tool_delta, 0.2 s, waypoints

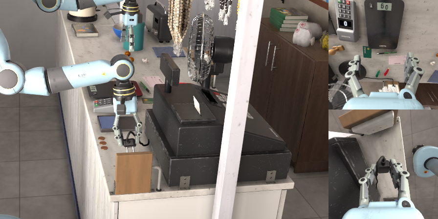R -51 777 1480, 14 99 -10, -99 14 0, 35. L -95 690 2131, 0 100 0, -23 0 97, 104. Camera 889, 3 41 91, 100 -7 0

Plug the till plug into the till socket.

R510500506502531492484 L500500500
